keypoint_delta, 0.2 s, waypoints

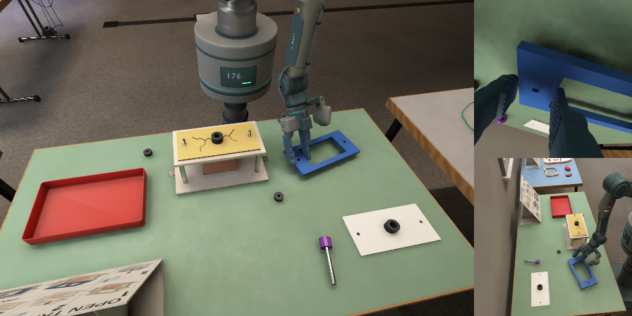R 238 658 552, 25 80 -54, 90 1 44, 46. Base. Camera 695, 1 77 64, 100 -1 0

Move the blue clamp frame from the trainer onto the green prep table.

R500516500511501505493500497 B500500500
